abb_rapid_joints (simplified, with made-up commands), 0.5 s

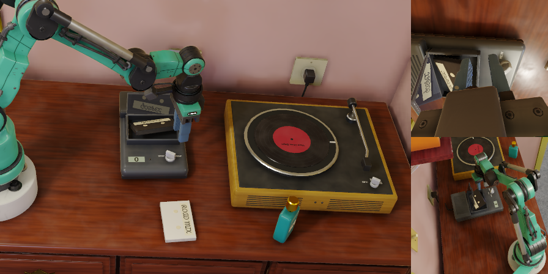R joints 17 31 129 3 90 0, 344 -98 828, 1 5 -100, -30 -95 -5, 22. Camera -224 -772 1658, 50 53 -69, 79 -60 11
MoveAbsJ [17.3,30.8,128.9,2.9,90.1,0.1], v10, fine, tool0;
g_MoveTo 21.9;

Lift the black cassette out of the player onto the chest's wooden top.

MoveAbsJ [18.0,35.5,128.9,5.1,91.1,-13.0], v40, fine, tool0;
g_MoveTo 22.2;
